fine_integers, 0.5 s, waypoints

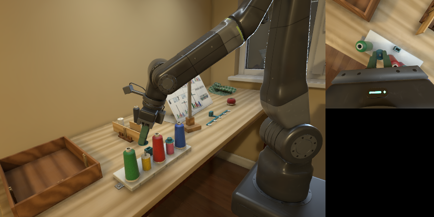R 410 270 128, 29 20 -94, 57 -82 0, 17. Base. Camera -32 606 419, 67 -66 -33, -72 -69 -7
41022,27034,12818,-28571,-8924,-5138,1674,0,0,0

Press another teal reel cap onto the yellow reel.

40222,27259,11238,-28513,-9073,-5128,0,19,-10,5
